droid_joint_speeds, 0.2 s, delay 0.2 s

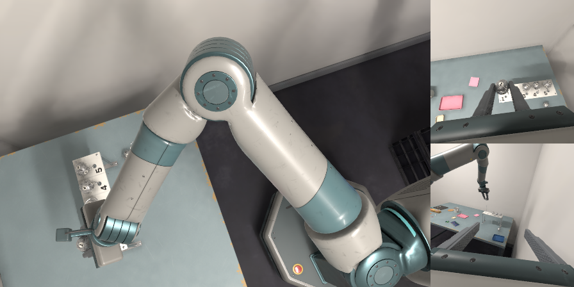R joints 61 21 -29 76 -68 85 -53, 686 -30 524, -14 95 -27, 99 14 -1, 128. L joints 123 14 111 118 -74 -30 -63, 333 759 390, 5 52 -85, 100 -9 0, 38. Torso joints 885. Camera 232 466 1349, 20 -9 -98, -42 -91 0

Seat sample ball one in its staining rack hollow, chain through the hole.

[0.00, 0.00, 0.00, 0.00, 0.00, 0.00, 0.00, 0.00, 0.00, 0.00, 0.00, 0.00, 0.00, 0.00, 0.00, 0.74, 0.000]
